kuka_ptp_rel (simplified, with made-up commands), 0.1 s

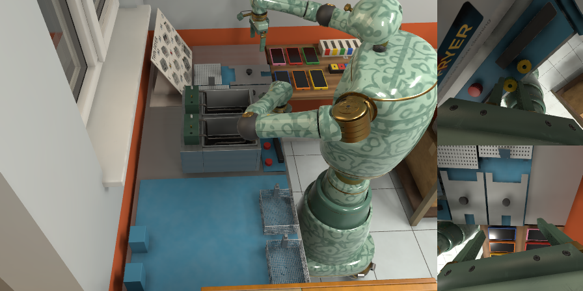R joints 78 38 -60 63 112 -124 19, 587 -340 192, 0 0 -100, 70 -71 0, 110. L joints 75 13 -103 104 95 -95 93, 343 4 40, 0 0 -100, -51 -86 0, 25. Torso joints 368. Base. Camera 20 1121 1226, 31 -59 -75, -89 -46 -1

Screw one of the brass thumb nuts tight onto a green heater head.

L: PTP_REL {A1 0.43, A2 -0.05, A3 0.11, A4 0.34, A5 0.53, A6 -0.27, A7 0.36}
L: GRIP(0.0)
